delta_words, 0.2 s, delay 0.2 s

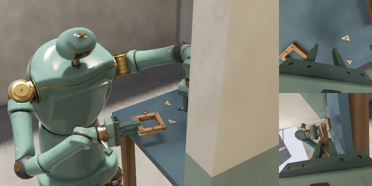R -32 888 1131, 95 0 31, -1 100 1, 19. L 186 885 1221, 1 100 1, -88 0 48, 47. Camera 1759, -1 55 84, 100 3 0

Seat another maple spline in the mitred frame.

R left 1 down 1 near 2 tipaway 0 close 10 L left 5
